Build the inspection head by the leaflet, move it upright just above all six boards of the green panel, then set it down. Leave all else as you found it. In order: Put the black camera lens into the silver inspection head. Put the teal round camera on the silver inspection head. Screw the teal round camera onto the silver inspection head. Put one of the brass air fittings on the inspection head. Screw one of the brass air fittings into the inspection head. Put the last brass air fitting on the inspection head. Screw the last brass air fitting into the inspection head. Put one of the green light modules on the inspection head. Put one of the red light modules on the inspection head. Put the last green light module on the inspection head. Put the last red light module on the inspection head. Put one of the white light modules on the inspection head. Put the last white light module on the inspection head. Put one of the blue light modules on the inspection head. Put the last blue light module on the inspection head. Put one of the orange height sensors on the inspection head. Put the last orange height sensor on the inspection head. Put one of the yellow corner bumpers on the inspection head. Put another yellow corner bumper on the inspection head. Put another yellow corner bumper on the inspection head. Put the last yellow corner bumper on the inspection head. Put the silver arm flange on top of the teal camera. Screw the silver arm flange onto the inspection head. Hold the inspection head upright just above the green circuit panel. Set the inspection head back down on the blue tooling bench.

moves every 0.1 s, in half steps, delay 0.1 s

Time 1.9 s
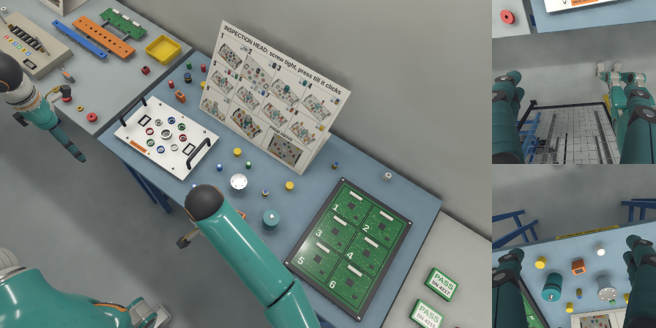C564 R482694296500600500430500571126t500425646i512574647m488574647e526645236 L388669350500600500570500428126t500575645i512426647m488426647e323638326

hold
R500492500 L500494500
R500476500500500498500e496502501 L498478498500500498500e501498506
R500456500502500498500e490494500 L498460498502500498500e501484506
R498444500502500498500e487480496 L498446498502500498500e501468504
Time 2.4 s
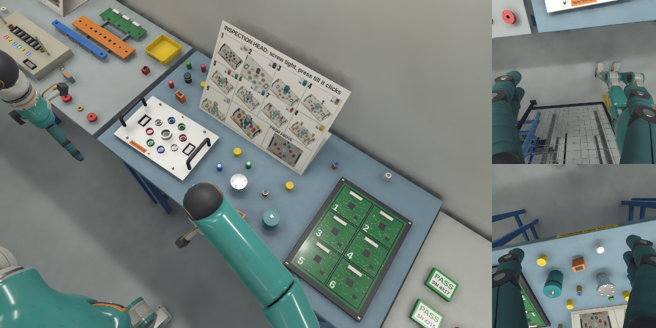C564 R482690296500600501430500571126t500425646i512574647m488574647e526645237 L388666350501600501570500428126t500575645i512426647m488426647e323638327

R498448498500500498500e483474495 L498448498e502462500
R498450498e481468493 L500450498502500498500e499454496
R500458500e480468488 L500458500e495448491
R500462500e478468486 L498462500e492440485
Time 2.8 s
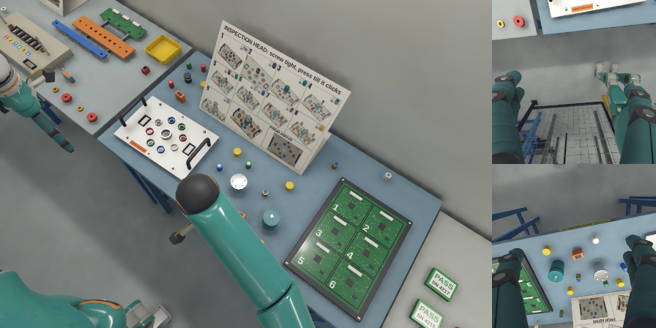C564 R482678296501600502430500571126t500425646i512574647m488574647e522639236 L388654350502600502570500428126t500575645i512426647m488426647e323630327

R500466500e474472485 L500464500e493434481
R500476500e470480485 L502474500498500502500e496426477
R502492500498500502500e468490482 L505486505498500502500e499416471
R502510500497500504500e479510492 L505506505495500503500e503444480
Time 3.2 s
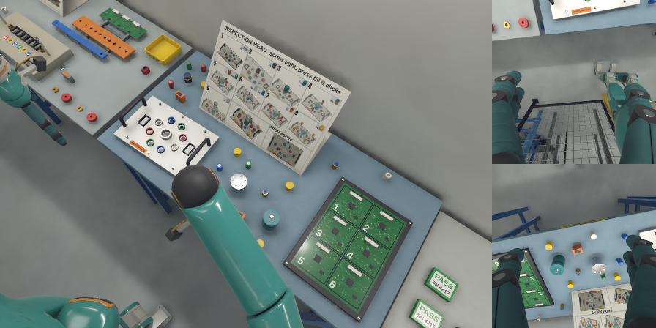C564 R482671296501600501430500571126t500425646i512574647m488574647e517633233 L388647350501600501570500428126t500575645i512426647m488426647e322615323

R502514502
hold
hold
hold
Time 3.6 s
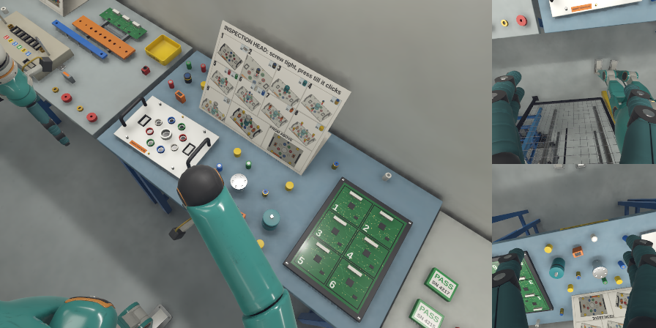C564 R482673296499600500430500571126t500425646i512574647m488574647e514635231 L389648350499600499570500428126t500575645i512426647m488426647e323608321

R498496498
hold
L500500502
L498500502500498500500
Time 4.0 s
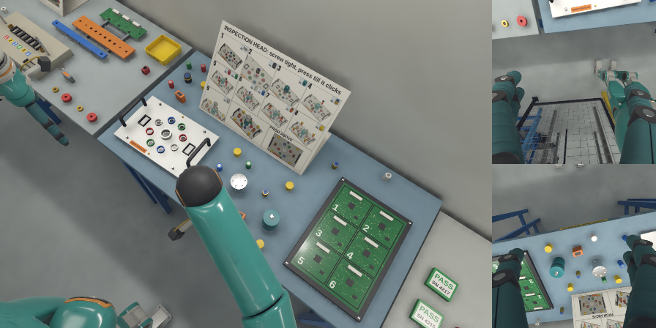C564 R482673296500600500430499571126t500425646i512574647m488574647e514634231 L389648350500600500570500428126t500575645i512426647m488426647e323608321

L498500502500496500500
L498500502500494500500
L497500504500494498500
L497500504500494498500
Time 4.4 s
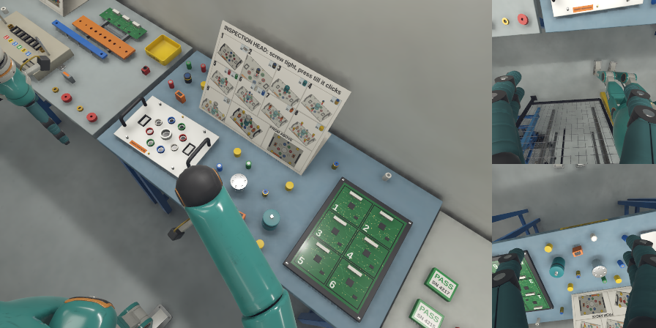C564 R482673296500600500430500571126t500425646i512574647m488574647e514634231 L388648351500600500572500431126t500575645i512426647m488426647e323608321

L497500504500492498500
L497502504500490500500
L497502504500490500500
L499502504500490498500
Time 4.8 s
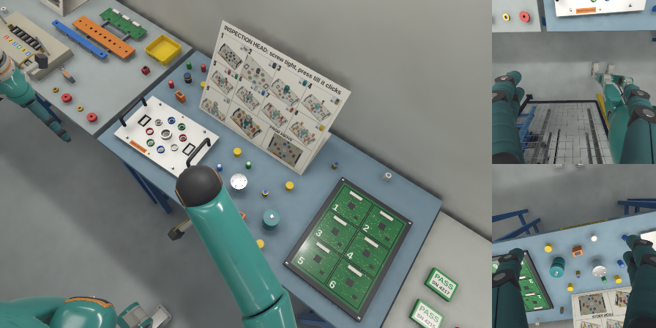C564 R482673296500600500430500571126t500425646i512574647m488574647e514634231 L388649352500600500576499435126t500575645i512426647m488426647e322609321

L499502506500488498500
L499504506498488498500
L499504504498488498500
L499504504498486498500
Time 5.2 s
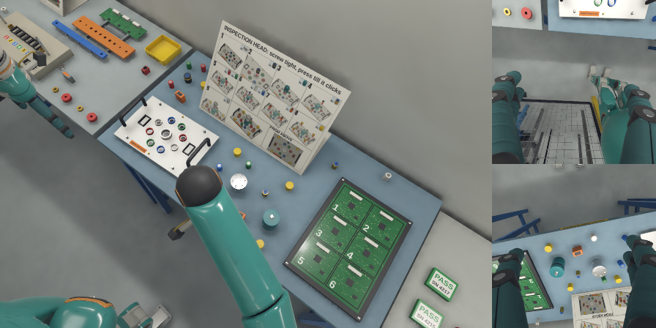C564 R482673296500600500430500571126t500425646i512574647m488574647e514634231 L388650353502600499582498442126t500575645i512426647m488426647e322610321

L499504506498486498500
L501506506498486498500e499508506
L503506505498486500500
L505506505498486500500e501506508
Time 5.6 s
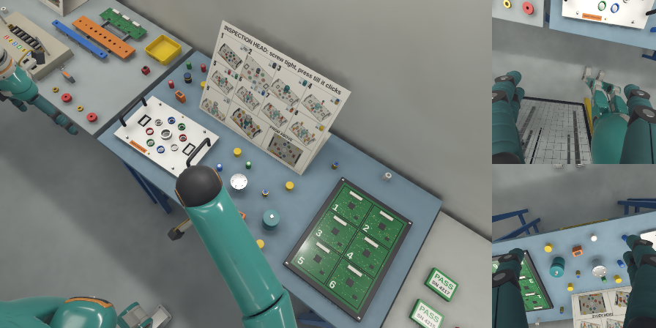C564 R482673296500600500430500571126t500425646i512574647m488574647e514634232 L388651354504600498587496452126t500575645i512426647m488426647e321611321

R500496500500500500500 L505504505498486498500
L506506503498484498500e498508510
Re494494497 L506506503496484497500e500508510
L510504502496484497500e502506511
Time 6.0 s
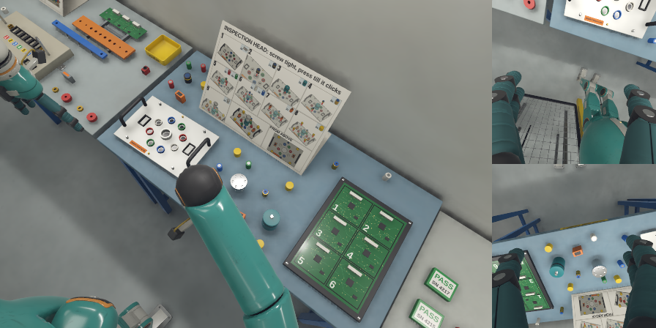C564 R482673296499600500430500571126t500425646i512574647m488574647e515635232 L388652355505600497592494461126t500575645i512426647m488426647e322612322

L516510503494482499500e506502511
L520518503494480501500e515506517
L524512504494478501500e516502515
L520506501496478501500e514500513
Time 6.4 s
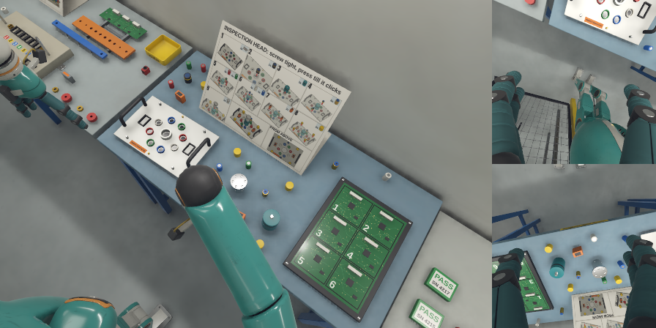C564 R482673296499600500430500571126t500425646i512574647m488574647e514634232 L390653355506600496595493470126t500575645i512426647m488426647e322613323

L518504499496480499500e512500510
L514502498498486500500e509496506
L512504498498486502500e509496506
L512498498498486502500e510492504
